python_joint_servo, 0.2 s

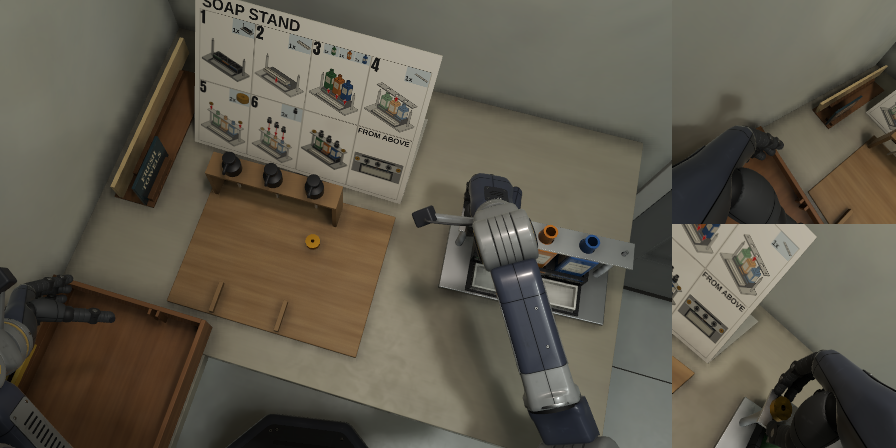R joints 55 43 -71 91 25 -71 27, 555 -263 143, -1 0 -100, 100 -9 -1, 28, tips 14 24 124, 24 68 125, 6 68 125, -10 41 59, -21 40 54. L joints 39 -8 6 134 22 -98 44, 340 303 197, 36 -56 -75, -44 -81 39, 96, tips 15 12 123, 21 -106 124, 4 -106 125, -13 -107 122, -28 -104 102. Torso joints 670. Base. Camera 173 -94 1072, 35 5 -94, 11 -99 -1
right.servo_j([0.969, 0.752, -1.247, 1.594, 0.437, -1.236, 0.480])
right.gripper.move(0.028)
right.move_thumb(0.014, 0.024, 0.124)
right.move_index(0.024, 0.068, 0.125)
right.move_middle(0.006, 0.068, 0.125)
right.move_ring(-0.010, 0.041, 0.059)
right.move_little(-0.021, 0.040, 0.054)
left.servo_j([0.677, -0.138, 0.098, 2.336, 0.383, -1.711, 0.773])
left.gripper.move(0.096)
left.move_thumb(0.015, 0.012, 0.123)
left.move_index(0.021, -0.106, 0.124)
left.move_middle(0.004, -0.106, 0.125)
left.move_ring(-0.013, -0.107, 0.122)
left.move_little(-0.028, -0.104, 0.102)
torso.move(0.670)
base.move(0.000, 0.000, 0.000)

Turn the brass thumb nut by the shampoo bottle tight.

right.servo_j([1.038, 0.841, -1.266, 1.493, 0.862, -1.106, -0.087])
right.gripper.move(0.029)
right.move_thumb(0.014, 0.025, 0.124)
right.move_ring(-0.010, 0.039, 0.063)
right.move_little(-0.022, 0.039, 0.058)
left.servo_j([0.676, -0.137, 0.097, 2.335, 0.382, -1.711, 0.774])
